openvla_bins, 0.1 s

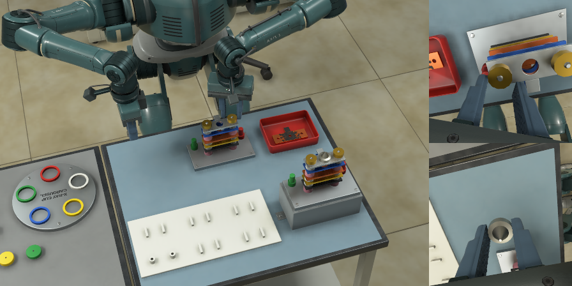R -207 -31 1788, 4 68 73, -28 -70 66, 27. L 44 -78 1865, 4 66 75, -99 -10 14, 30. Base. Camera 1454, -3 -67 -74

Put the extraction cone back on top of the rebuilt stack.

128 128 128 128 128 128 51 129 130 126 128 128 128 69 128 128 128
